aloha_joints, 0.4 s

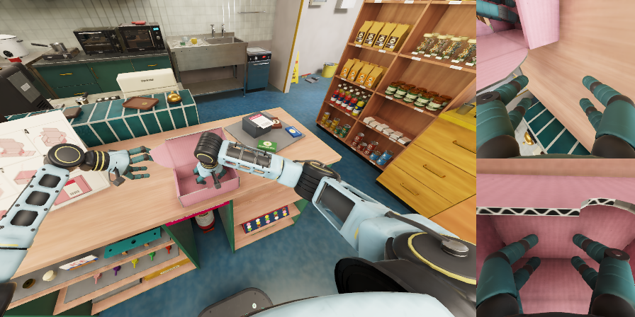R joints 57 21 -63 93 42 -92 -37, 545 -57 886, 34 2 -94, -9 100 -1, 46, tips 18 -31 131, 19 31 131, -19 31 131, -19 -31 131. L joints 51 35 -38 73 88 -69 -67, 626 149 944, 30 -69 -65, 1 69 -73, 73, tips 18 44 131, 19 -45 131, -19 -45 131, -19 45 131. Torso joints 683. Base. Head -20 45. Camera 132 -27 1386, 66 -24 -71, -34 -94 0
[0.888, 0.614, -0.668, 1.281, 1.542, -1.207, -1.163, 0.65, 0.018, 0.044, 0.131, 0.019, -0.045, 0.131, -0.019, -0.045, 0.131, -0.019, 0.045, 0.131, 0.991, 0.367, -1.093, 1.623, 0.739, -1.610, -0.640, 0.41, 0.018, -0.031, 0.131, 0.019, 0.031, 0.131, -0.019, 0.031, 0.131, -0.019, -0.031, 0.131, 0.683, 0.000, 0.000, 0.000, -0.343, 0.786]

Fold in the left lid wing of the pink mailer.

[0.899, 0.598, -0.690, 1.280, 1.506, -1.196, -1.130, 0.65, 0.018, 0.044, 0.131, 0.019, -0.045, 0.131, -0.019, -0.045, 0.131, -0.019, 0.045, 0.131, 0.974, 0.365, -1.104, 1.597, 0.725, -1.575, -0.649, 0.41, 0.018, -0.031, 0.132, 0.019, 0.031, 0.131, -0.019, 0.031, 0.131, -0.019, -0.031, 0.131, 0.683, 0.000, 0.000, 0.000, -0.343, 0.786]
